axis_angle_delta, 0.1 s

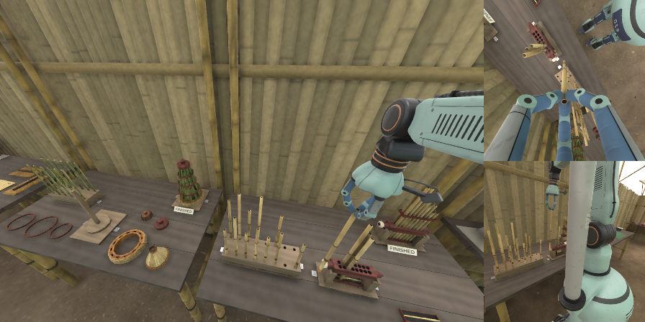R 400 -26 501, 0 2 -100, -44 90 1, 6, tips 0 -11 146, 9 5 146, -9 6 146. Base. Head 11 34. Camera 58 227 854, 82 16 -56, 19 -98 0

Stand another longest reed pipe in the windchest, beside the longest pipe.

position: 0.6 -5.4 0.1; rotation: -0.75 -0.14 0.64 0.7; gripper: 0.7; thumb: 0.0 1.7 -1.0; index: -2.2 -1.3 -1.6; middle: 2.2 -1.3 -1.6
base: 0.0 0.0 0.0
